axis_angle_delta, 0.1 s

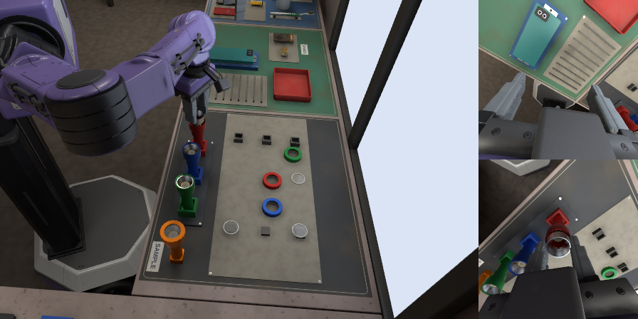R 376 -235 143, 0 1 -100, 80 60 0, 35. L 581 82 230, 0 0 -100, 0 -100 0, 94. Base. Camera 224 -873 722, 26 60 -75, 94 -35 4

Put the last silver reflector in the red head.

right position: 0.0 0.0 -1.2; rotation: -0.09 -0.98 0.18 0.1; gripper: 3.2
left position: 0.0 0.0 0.0
base: 0.0 0.0 0.0
